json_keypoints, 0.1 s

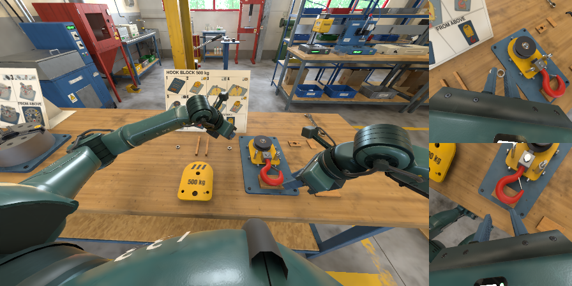R 384 -139 980, 22 29 -93, 82 -57 2, 40. L 546 71 985, 56 -36 -75, -56 -83 -1, 17. Base. Head 14 43. Camera 110 21 1339, 71 18 -68, 25 -97 0
{"right": {"points": [357.5, -174.2, 1091.2, 360.0, -121.8, 979.2, 409.0, -156.2, 980.2]}, "left": {"points": [479.7, 114.2, 1074.8, 536.1, 55.6, 984.7, 556.6, 86.1, 985.2]}, "base": [0.0, 0.0, 0.000], "head": [0.253, 0.752]}

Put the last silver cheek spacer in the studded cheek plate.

{"right": {"points": [357.4, -174.3, 1091.3, 360.0, -121.8, 979.3, 408.9, -156.2, 980.3]}, "left": {"points": [476.4, 66.3, 1073.9, 528.8, 4.1, 984.2, 549.6, 29.9, 984.5]}}
